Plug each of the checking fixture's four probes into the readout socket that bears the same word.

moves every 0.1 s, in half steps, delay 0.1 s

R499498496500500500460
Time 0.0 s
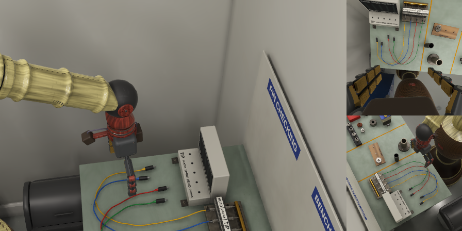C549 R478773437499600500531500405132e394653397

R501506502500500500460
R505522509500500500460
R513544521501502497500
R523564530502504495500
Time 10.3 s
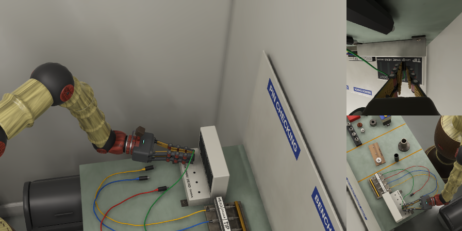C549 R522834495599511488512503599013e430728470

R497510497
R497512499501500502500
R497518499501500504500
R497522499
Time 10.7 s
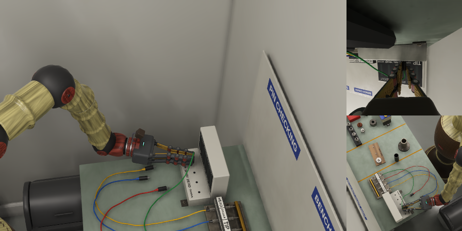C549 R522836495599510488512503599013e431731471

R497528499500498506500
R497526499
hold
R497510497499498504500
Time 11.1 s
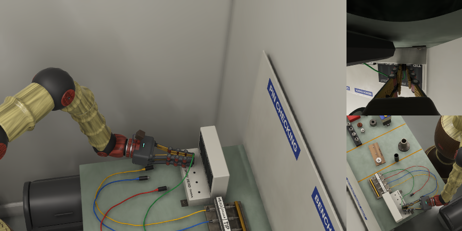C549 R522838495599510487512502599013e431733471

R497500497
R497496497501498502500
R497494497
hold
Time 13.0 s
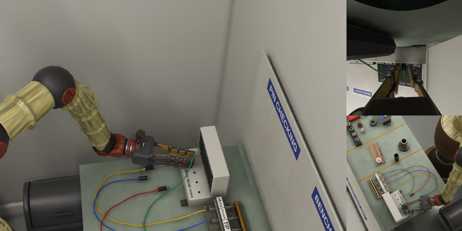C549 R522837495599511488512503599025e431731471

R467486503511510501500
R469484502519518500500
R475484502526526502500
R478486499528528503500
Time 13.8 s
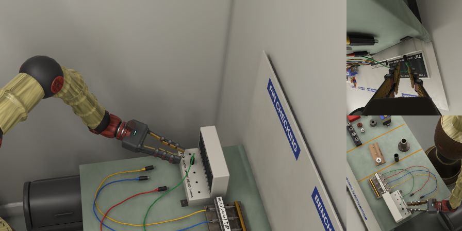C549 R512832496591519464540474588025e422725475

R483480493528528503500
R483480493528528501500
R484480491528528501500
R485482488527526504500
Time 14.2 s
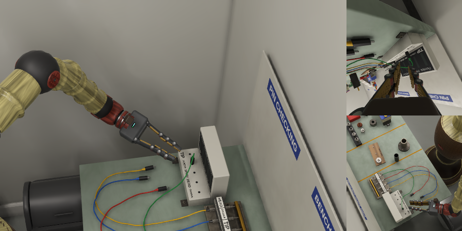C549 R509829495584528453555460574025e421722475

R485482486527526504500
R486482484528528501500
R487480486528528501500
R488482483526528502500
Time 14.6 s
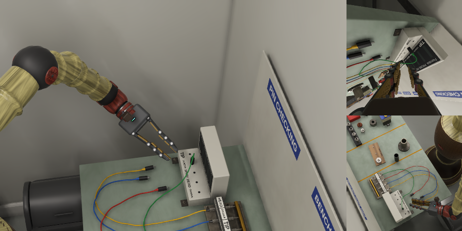C549 R506826493573539444568448552025e421716473

R488484483527528504500
R490486482528526503500
R489486480528526501500
R488486479528528501500
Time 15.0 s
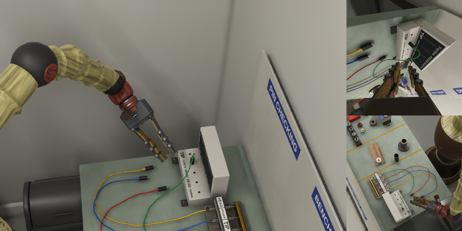C549 R503823490559554440577441523025e423708468

R489488480527528504500
R491488480527526504500
R491492480528526503500
R491492480528528501500
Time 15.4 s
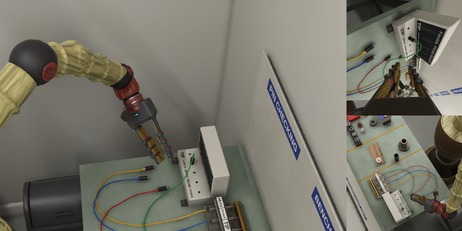C549 R502822487548565441580440499025e424703463

R493492479526528502500
R493494479527526504500
R494496481528526503500
R494498481528528503500
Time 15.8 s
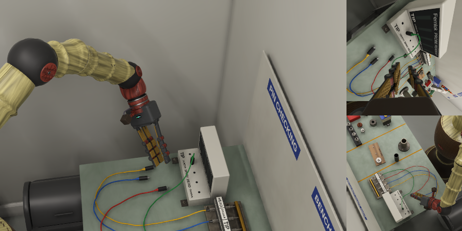C549 R500821483536577447578444471025e426697457

R494500481527528504500
R496502482526526502500
R496504482528526501500
R494504483528526503500
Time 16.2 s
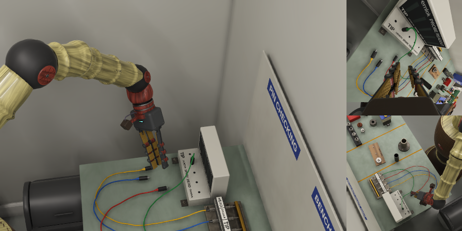C549 R499822480525587457570453446025e428692449

R495506485528526503500
R495510487528528503500
R497512486528528501500
R498512488526526502500
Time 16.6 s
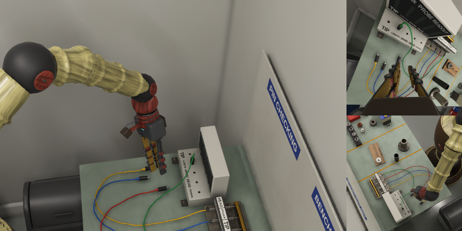C549 R499824477516595474555469422025e430686440

R499514490527526504500
R499518490528526503500
R497524491528526503500
R497524491528526501500
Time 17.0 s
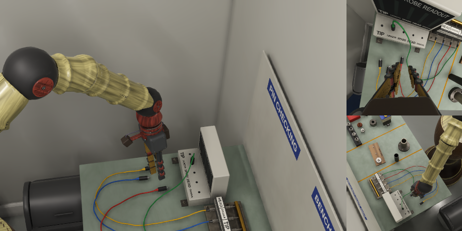C549 R499829475511599490539487409025e432685434

R497528492522522501500
R498534494515514501500
R499528498
R499512498
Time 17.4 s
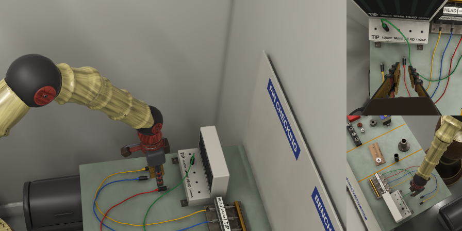C549 R498836474509600503526500403025e435687432

hold
hold
hold
hold
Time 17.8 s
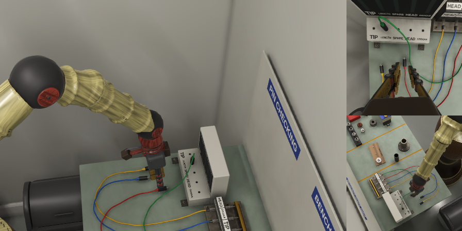C549 R498837474510600503526500403025e435687432

R499508498
R499520498500502500500
R497534497
R497540497
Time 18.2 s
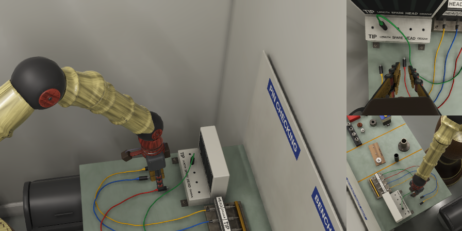C549 R499840474509600503525500403025e437690433

R497536497
R499524498
R499512498
R499508496
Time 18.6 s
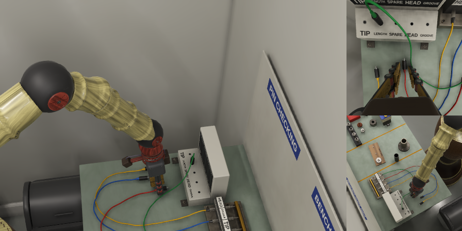C549 R498847474509600502525500403025e439693435

hold
hold
hold
R499500498500500500475
Re511500509
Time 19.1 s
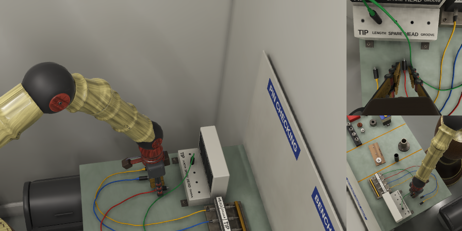C549 R498848474509600503525500403025e439694435

hold
hold
hold
hold
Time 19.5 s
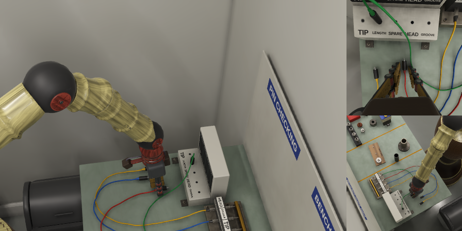C549 R498848474509600503525501403021e440694435

hold
hold
hold
hold
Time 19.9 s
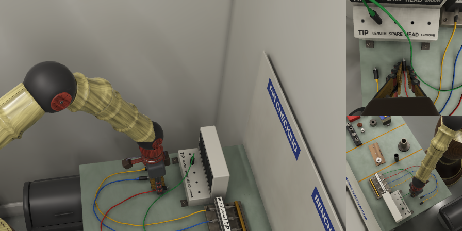C549 R499848474509600503525500403013e440694435

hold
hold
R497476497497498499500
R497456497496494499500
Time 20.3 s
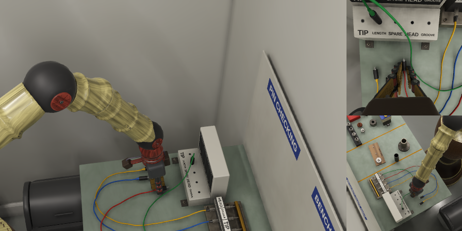C549 R498848474509600503525500403013e439693435

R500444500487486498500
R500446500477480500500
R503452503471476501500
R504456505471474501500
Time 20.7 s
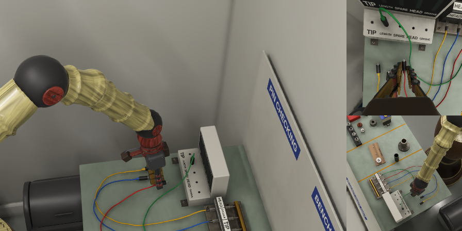C549 R498839474510599495534491406014e436689436

R504460505470472500500
R502460506470474500500
R503462508470474500500
R503466509471474501500
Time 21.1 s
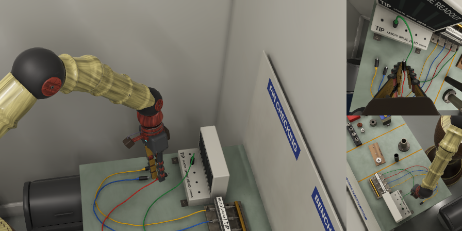C549 R499831476512596475551473419013e433690441

R504468511473474501500
R506470511472474499500
R507472515472472499500
R505474515470472500500
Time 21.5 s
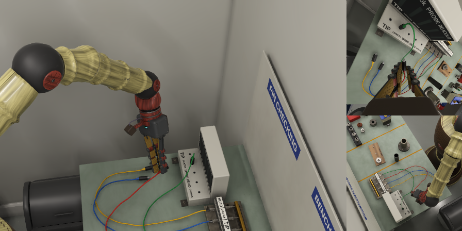C549 R500825478518589459566458437013e431693448

R506478517470474500500
R508480516470474500500
R510480518472474499500
R511482520473472501500
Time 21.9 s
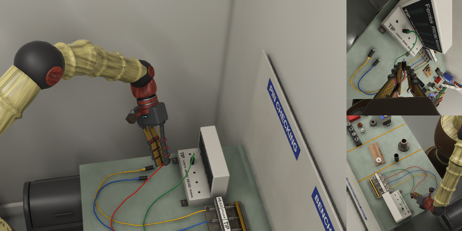C549 R502820482527579445576448462013e430698456

R511484520473472501500
R511486520472474499500
R511488520472474499500
R512490521470472500500
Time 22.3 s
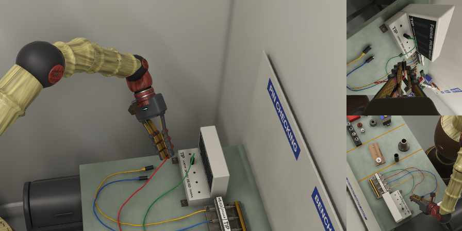C549 R505818487538567437582443489013e428705463

R512492521470472500500
R511494520472474499500
R513494519472474499500
R515494518472472499500
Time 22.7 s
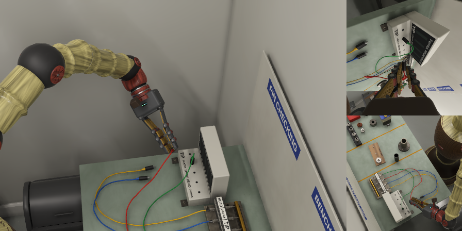C549 R508817492551553432581445517013e426712469

R515498518472472499500
R515498518472472499500
R514502516473474501500
R511502515473474501500
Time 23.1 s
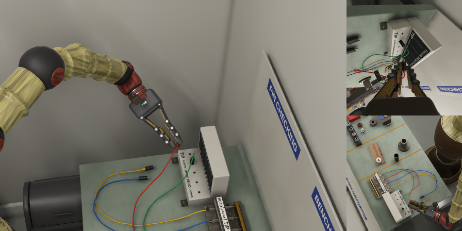C549 R511817497564540434575451544013e425718474

R513504514470472500500
R513506513470472500500
R512508511472472499500
R511508509473472501500
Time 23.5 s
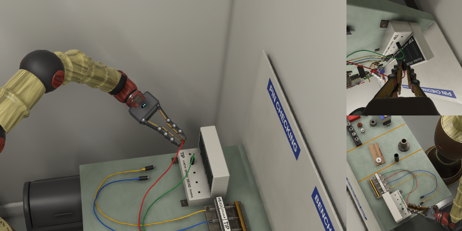C549 R515819501578525442563466570013e423724477

R511510507473472501500
R511512507473474501500
R510514505472474499500
R510516505472474499500
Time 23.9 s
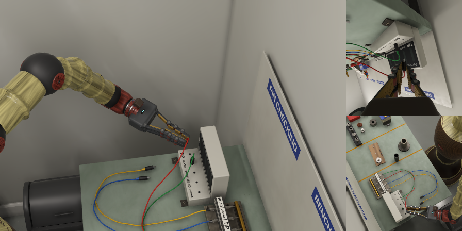C549 R517821503587517453550480585013e423726477

R510524503473474501500
R511530502475476500500
R511536502485484499500
R511538501
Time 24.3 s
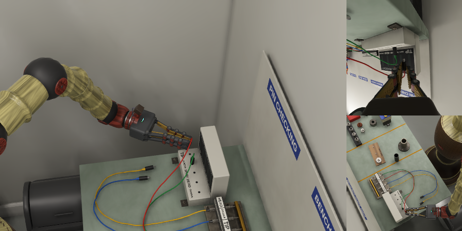C549 R520828504595508469531500595013e425733477

R504526499
R499506498
hold
R499494496501500502500
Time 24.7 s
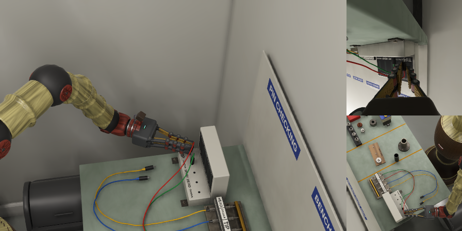C549 R521833505595508470530500595013e426736478

R499496496
hold
hold
R500502500496500495500
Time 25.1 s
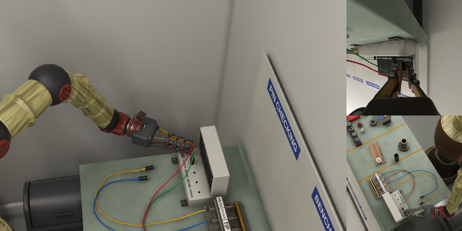C549 R521833504595509470530501595013e426736478

R500506500493500492500
R499510498
R499508498
R499506496
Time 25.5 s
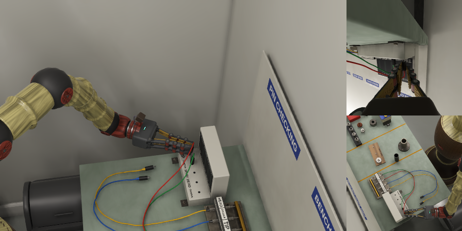C549 R521835505595504470530503595013e427740478

R497506497
R494502500
R492502501
R490504501
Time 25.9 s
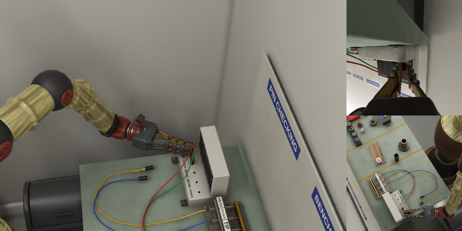C549 R521836505595503469531503595013e427742479

R491504499
R494510500501498504500
R496518499
R496524499502500506500
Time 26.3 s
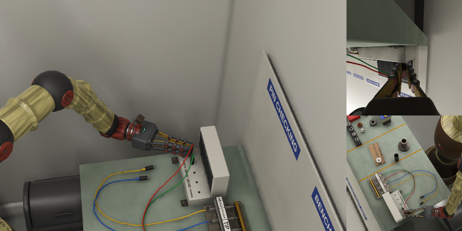C549 R521837505595503470530503595013e427744479

R496530499503500508500
R496530499
hold
R497512499502498506500
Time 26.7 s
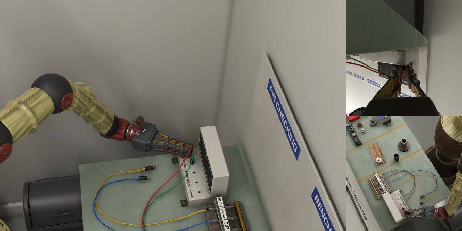C549 R521838505595503469531502595013e427746480

R497504499
R497498499501498504500
R497496499
hold
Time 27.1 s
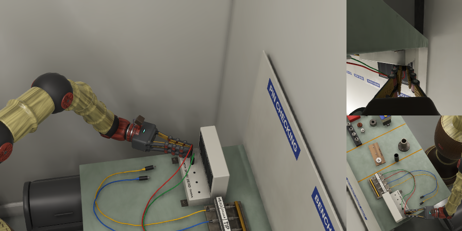C549 R521838505595503469531503595013e427744479

hold
R497496499503498501511
hold
hold
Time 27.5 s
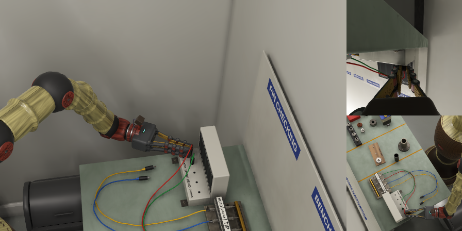C549 R521838505595503469531503595013e427744479

hold
hold
R497494497
R499494496500500500500
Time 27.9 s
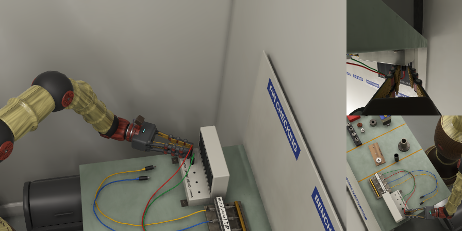C549 R521838505595504470530502595024e426743479

hold
R491494499502502499500
R476490504504504501500
R467486507511510501500
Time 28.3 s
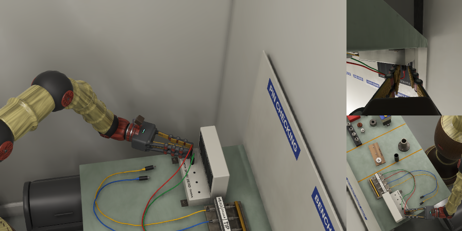C549 R520838505595504469531502595024e426743479

R468484507520518497500
R475484506527524497500
R478482503529528499500
R479480501531528498500
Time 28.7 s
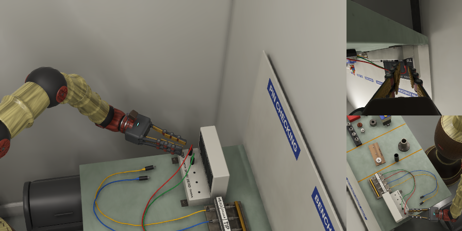C549 R514836507591507459541490591024e422742482

R477480500531526498500
R476480498529526499500
R475478496529528499500
R477480493529528499500
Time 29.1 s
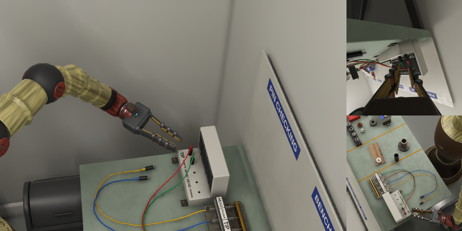C549 R509832508580518443560468574024e420739483

R478478491528526497500
R477480487528526497500
R477480487529528499500
R476480485529528499500
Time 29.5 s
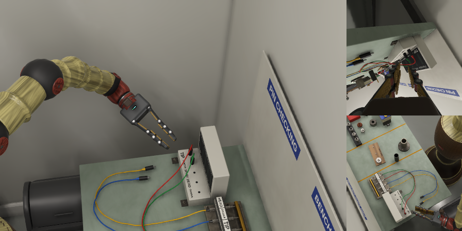C549 R505829507570528435570455556024e420736482

R476480485529526499500
R475482483529526499500
R476482481529528499500
R476484479529528499500
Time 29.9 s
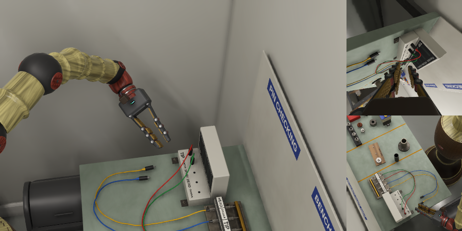C549 R499825504556543429578443527024e421726479

R478484478529528499500
R478486478529528499500
R478486478529526499500
R478488478529526499500
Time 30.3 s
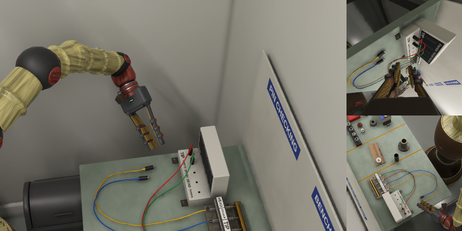C549 R494823500542558430579439498024e422716474

R479488475529528499500
R479492475529528499500
R480494477529526499500
R482494477529526499500
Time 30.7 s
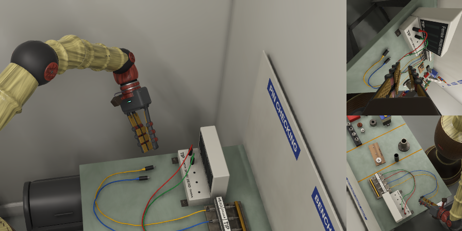C549 R491822496532570436576441473024e423708468

R482496479529528499500
R484498478529528499500
R487500479531526498500
R487502479531526498500
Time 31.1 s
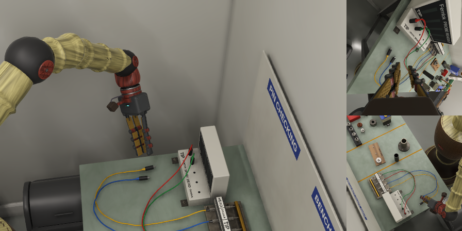C549 R487822492521583448565449444024e423696458

R487504479529526499500
R488506483529526499500
R490508484529526499500
R491510486529526499500
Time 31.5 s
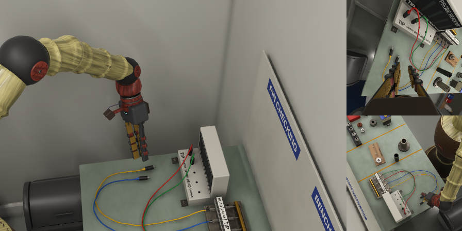C549 R485823488515591462553460425024e423691451

R491514486529528499500
R494516487529528499500
R494518487529526499500
R496522489531526498500
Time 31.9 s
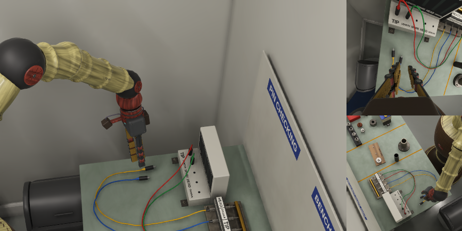C549 R483827486510597480536477409024e423686443

R497526491531526498500
R497530492525520498500
R496534495515512499500
R499528496508506499500
